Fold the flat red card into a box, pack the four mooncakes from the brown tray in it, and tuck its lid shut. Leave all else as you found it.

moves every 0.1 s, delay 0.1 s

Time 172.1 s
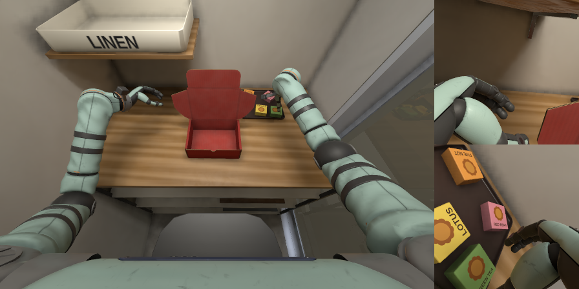C558 R569624384527596495517500599074t512496604i518582605m503583605e574589292 L441598359579557520525499403032t513483604i518439605m503438605e401607263 E500552

L500498498
hold
hold
hold
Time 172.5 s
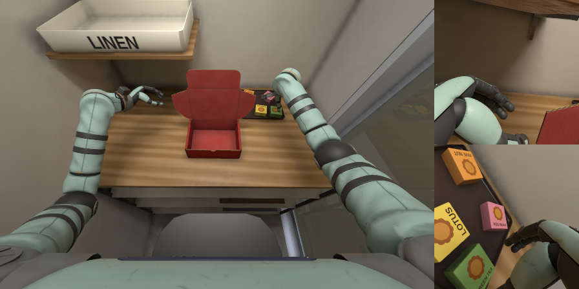C558 R569624384527596495517500599074t512496604i518582605m503583605e575589292 L441598360579557521526500403032t513483604i518439605m503439605e401608263 E500552

R501498499
R502498498
hold
hold
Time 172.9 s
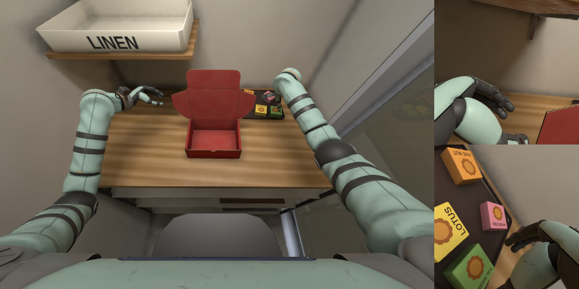C558 R569624384527596495517500599074t512496604i518582605m503583605e575589292 L441598360579557521526500403032t513483604i518439605m503439605e401608263 E500552

hold
R500509499500502500500
R500520499500504500500
R501524498500505500500
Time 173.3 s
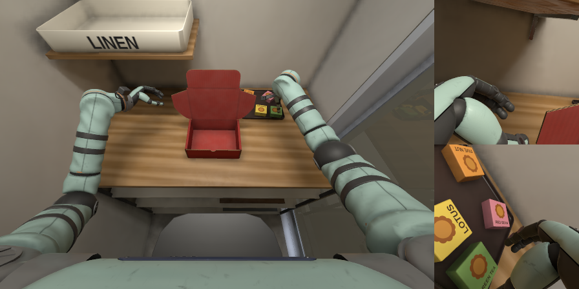C558 R569627384527596495519500598074t512496604i518582605m503583605e574589292 L441598360579557521526500403032t513483604i518439605m503439605e401608263 E500552

R501522498501504500500
R501512499501502500500
R501503499
hold
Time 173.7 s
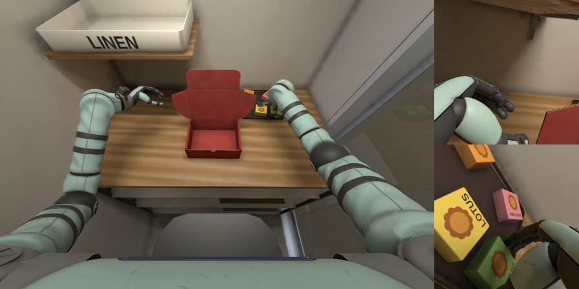C558 R570635384527596494523500597074t512496604i518582605m503583605e572591292 L441598360579557521526500403032t513483604i518439605m503439605e401608263 E500552

R500498498t500503500i500496500m500497500
Rt500505500i500494500m500494500
Rt500505500i500494500
Rt500505500i500494500m500495500
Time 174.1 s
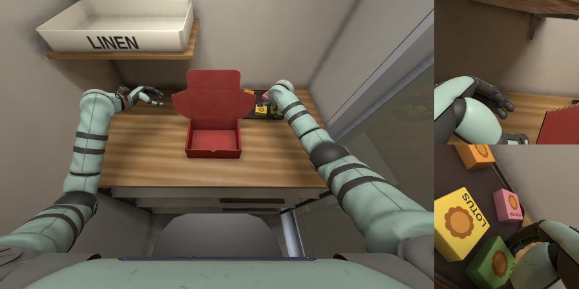C558 R570635384527596494523500597067t513499605i518578605m503579605e572591292 L441598360579557521526500403032t513483604i518439605m503439605e401608263 E500552

Rt500505500i500494500m500495500
Rt500505500i500494500m500495500
Rt500504500i500494500m500495500
Rt500504500i500494500m500495500
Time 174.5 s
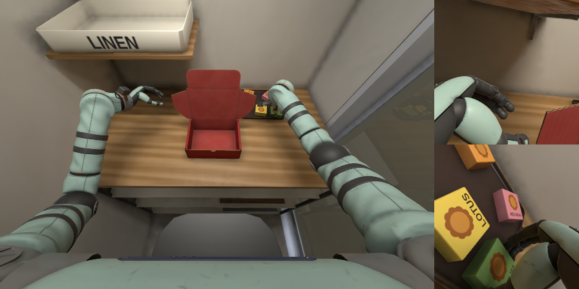C558 R570635384527596494523500597055t513504605i518571605m503573605e572591292 L441598360579557521526500403032t513483604i518439605m503439605e401608263 E500552

Rt500499500i500500501m500495500
Rt500502500i500499500m501500500
Rt500507500i500496500m501500500
Rt500512500i500493499m500499500
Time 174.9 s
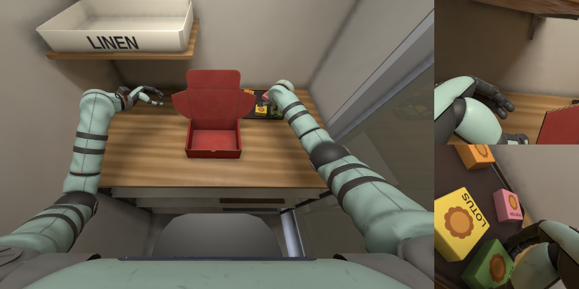C558 R570635384527596494523500597054t513504604i518570605m504571605e572591292 L441598360579557521526500403032t513483604i518439605m503439605e401608263 E500552

Rt500513500i500493500m500497500
Ri500492499m499496499
hold
R500499499t501511499
Rm500496500
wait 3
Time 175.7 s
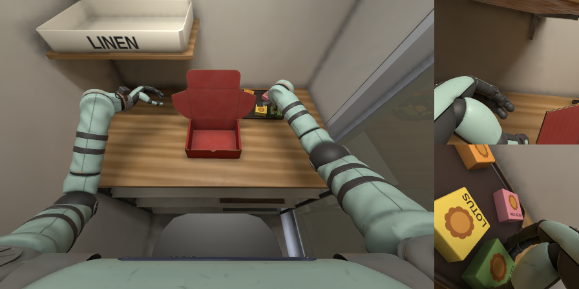C558 R570635384527596494523500597052t512506604i518569605m503571605e572591292 L441598360579557521526500403032t513483604i518439605m503439605e401608263 E500552

R500485498
R499472496
R495472487500494500500
R491478475500488500500
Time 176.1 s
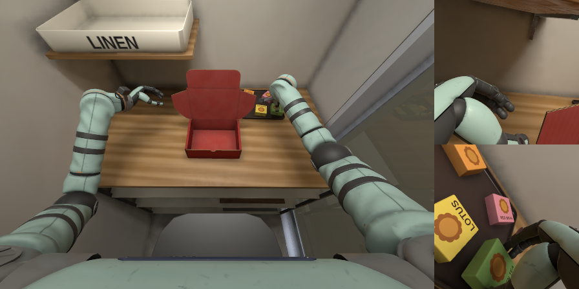C558 R569628383527596494522499598052t513506604i518569605m503570605e573591291 L441598360579557521525500403032t513483604i518439605m503439605e401608263 E500552

R489483466500484500500
R488486462499482500500
R485488462499482500500e518514477
R482489464499482500500
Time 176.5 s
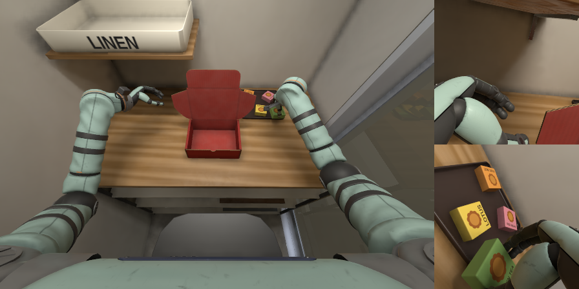C558 R564621369528596501498499600052t513506604i518569605m503570605e580599282 L441598360579557521525500403032t513483604i518439605m503439605e401608263 E500552

R478491466499481500500
R474492467499481500500
R473492468499481500500
R473492469499482500500
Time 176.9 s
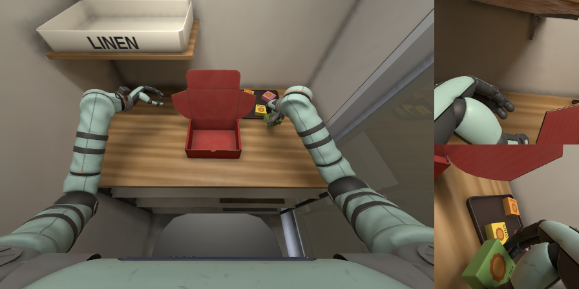C558 R554618355527596509470499595052t513506604i518569605m503570605e586604273 L441598360579557521525500403032t513483604i518439605m503439605e401608263 E500552

R473493469499482500500
R472493469499481500500
R472493470500481501500
R470494475499481501500
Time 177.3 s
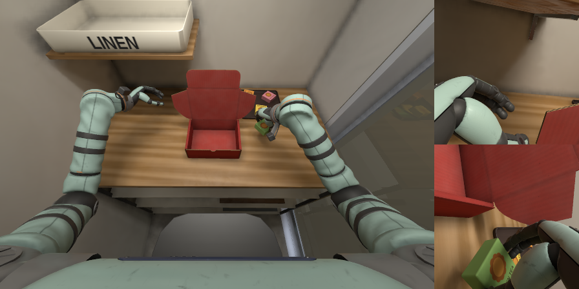C558 R542615342524596516445500583052t513506604i518569605m503570605e588606268 L441598360579557521525500403032t513483604i518439605m503439605e401608263 E500552

R466496487499481500500
R461498499499481500500
R459499505499481501500
R460499506500482501500
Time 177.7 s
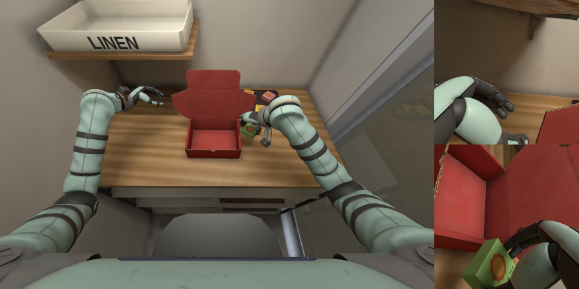C558 R526614338519596521423501564052t513506604i518569605m503570605e585606271 L441598360579557521526500403032t513483604i518439605m503439605e401608263 E500552

R460499506500482500500
R460499505500481500500e476495518
R460499505500481501500e475495516
R461499506500481501500e475492517
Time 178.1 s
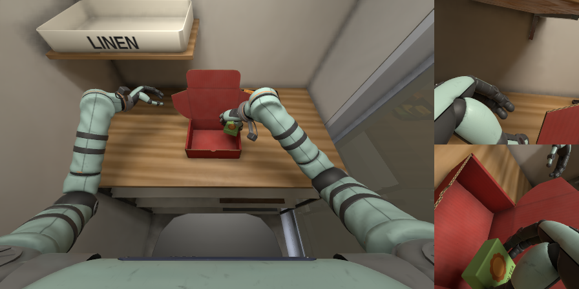C558 R508614341512596525408501540052t513506604i518569605m503570605e576603280 L441598360579557521526500403032t513483604i518439605m503439605e401608263 E500552

R461498506500482501500
R461499506500482501500
R462501507501481500500
R465503507501483500500
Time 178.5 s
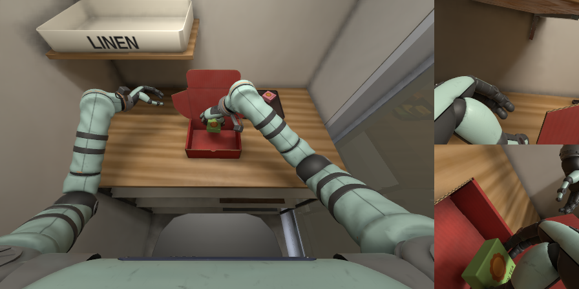C558 R490615344504596527401501513052t513506604i518569605m503570605e565599287 L441598360579557521526500403032t513483604i518439605m503439605e401608263 E500552

R479502504500490501500e485489509
hold
hold
hold
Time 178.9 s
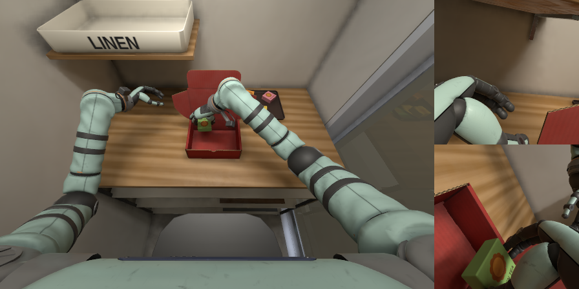C558 R483616346501596527400500500052t513506604i518569605m503570605e558595291 L442598360579557521526500403032t513483604i518439605m503439605e402608263 E500552

hold
hold
R500516500
R501533499500499500500e501509493
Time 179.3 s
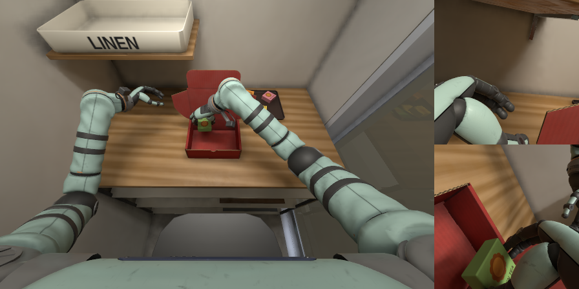C558 R483617346500596528400500501052t513506604i518569605m503570605e558595291 L441598360579557521526500403032t513483604i518439605m503439605e402608263 E500552

R501536499e504507495
R502532499e502507495
R502525499
R501517499
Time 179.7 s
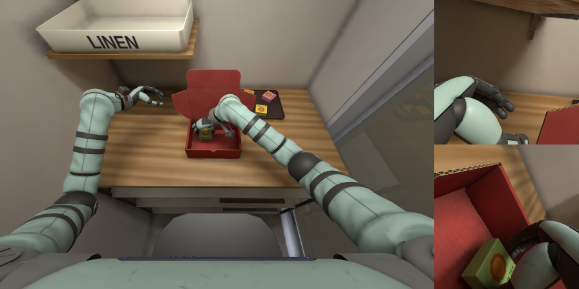C558 R483632346500596527400500500052t513506604i518569605m503570605e559598288 L441598360579557521526500403032t513483604i518439605m503439605e401608263 E500552

R500508498
Rt500509500i499494500m500497499
Rt500503500i500498500m500499500
Rt501500500i500501500m500501500
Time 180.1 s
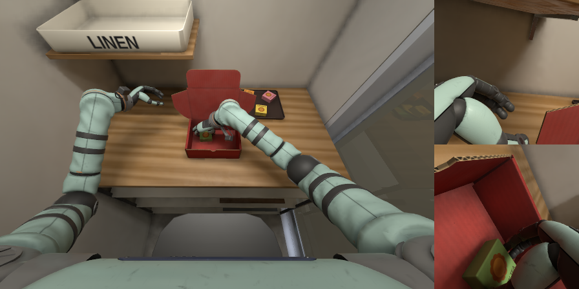C558 R483636346500596528400500500052t512505604i517569605m503570605e558600287 L441598360579557521526500403032t513483604i518439605m503439605e401608263 E500552

Rt501499500i501502500m500502500
Rt501498500i500502500m500502500
Rt500498500i500502500m500503500
R501498499t500495500i500507500m500506500
Ri500508500m500506500
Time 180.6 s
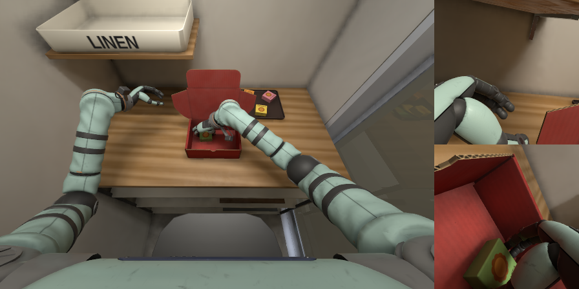C558 R483636346500596527400500500057t513503604i518571605m503573605e558600287 L441598360579557521526500403032t513483604i518439605m503439605e401608263 E500552

Rt500497500i500506500
hold
hold
hold
R501475498t500501500
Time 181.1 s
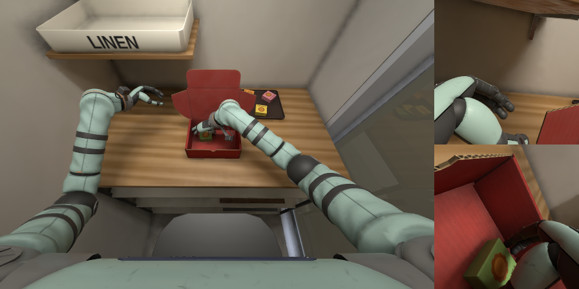C558 R483636346500596527400500500067t513499604i518579605m503579605e558600287 L441598360579557521526500403032t513483604i518439605m503439605e401608263 E500552

R503453496
R512451493500501500500
R524458491500503501500t500504500i500497500m500497500
R538475491499509503500t500505500m501498500
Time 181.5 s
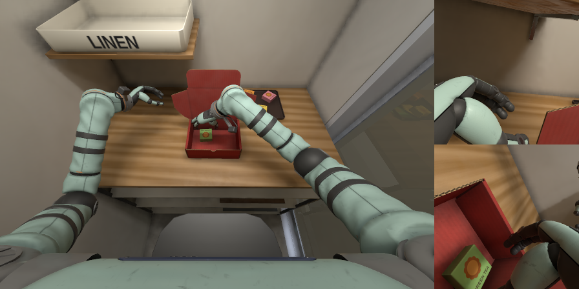C558 R486619344500596528400500501067t513500604i518579605m503579605e563595290 L442598360579557521525500403032t513483604i518439605m503439605e402608263 E500552

R549490491498514504500t500509501i500494501m501497500e539509482
R555496492498517504500t500505500i500496500m500496500e540511475
R555498492497517505500t500503500i500498500m500499500e540509473
R555499492497517505500t500506500i500496500m500498500e539507471
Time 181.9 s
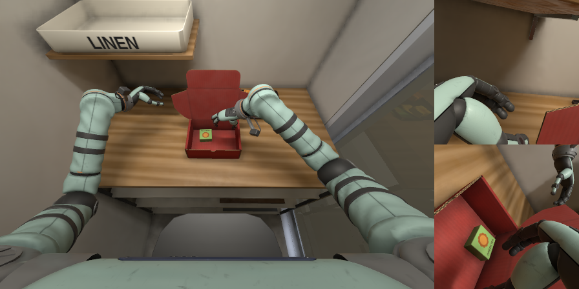C558 R507615341500597526403494522054t513507605i518573606m504575605e579598284 L441598360579557521525500403032t513483604i518439605m503439605e401608263 E500552

R555499492498517504500t500503500i500497500m500496500e537505470 L500499499
R554498492498517504500t500504500i500495500m500491500e535502469
R553498494498517504500t500504500i500494500m500493500e530500469
R548502505498517504500m500493500
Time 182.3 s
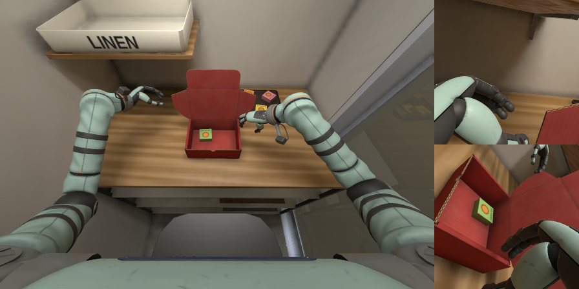C558 R530614338499597523412488546046t513511605i518569605m504569605e595600270 L441598360579557521525500403032t513483604i518439605m503439605e401608263 E500552

R542506518498517504500t500506500i500493500m500494500
R537510531498517504500t500506500
R533511538498517504500t500506500i500492500m500493500
R531512541498517504500t500509500m500495500
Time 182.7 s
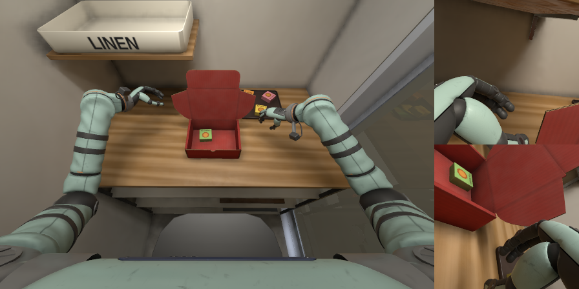C558 R548618348498598519428485568033t513517605i518562606m504562605e601600264 L441598360579557521526500403032t513483604i518439605m503439605e401608263 E500552

R531512541499517504500t500506500i500494500m500493500e486501515
R528513541499517504500i500494500e483501518
R521514542499517504500t500504500i500494500m500495500
R512516546499517504500t500504500i500494500m500495500
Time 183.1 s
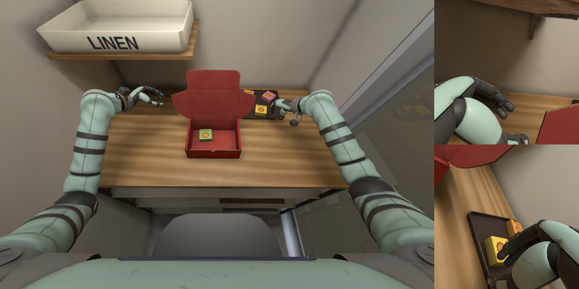C558 R561624366495598517449483584019t513523605i518554606m504555605e596600270 L441598360579557521526500403032t513483604i518439605m503439605e401608263 E500552

R504516546499516503500t500505500i500494500m500495500
R499510528500510501500t500505500i500495500m500495500
R498502508501504500500t500505500m500496500
Rt500504499i500496499m500499500
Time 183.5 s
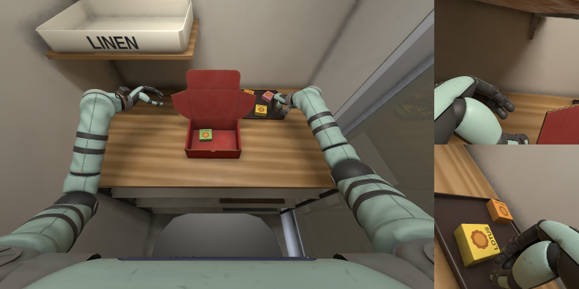C558 R564630381494599516466483592007t513529605i518548606m504549605e587596281 L441598360579557521526500403032t513483604i518439605m503439605e401608262 E500552

Rt500508498i500494498m500497499
R500498499t500501500i500500499m500499500
Ri500502500
R499498500
